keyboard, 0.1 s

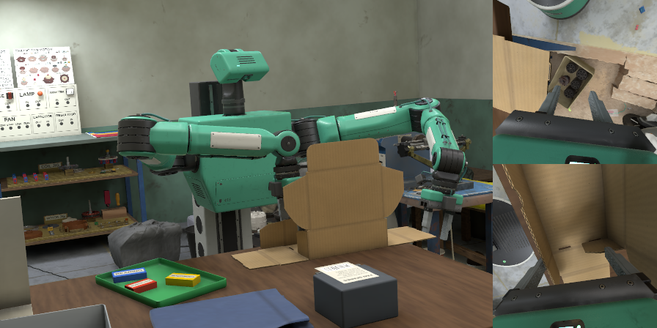R 95 398 1642, 5 99 -11, 30 -11 -95, 110. L 496 485 1769, -23 97 -8, 91 25 33, 54. Base. Camera 472, -1 14 99, 100 6 0

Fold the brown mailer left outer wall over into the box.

L> a3 r5 s1
